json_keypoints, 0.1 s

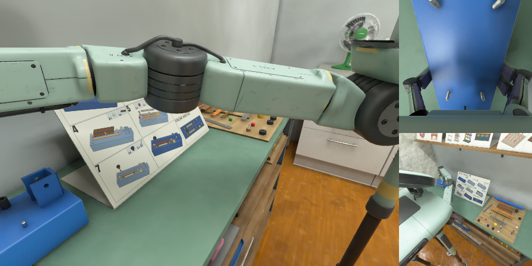R 692 519 35, 0 0 -100, 100 -1 0, 110. Base. Camera 323 460 323, 46 -77 -45, -86 -51 0
{"arm": {"points": [692.3, 518.8, 154.6, 627.1, 519.4, 34.8, 756.8, 518.2, 34.4]}, "base": [0.0, 0.0, 0.000]}

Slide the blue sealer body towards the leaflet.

{"arm": {"points": [662.8, 516.8, 158.5, 603.0, 517.9, 38.4, 723.1, 516.8, 38.7]}, "base": [0.2, -0.1, -0.001]}
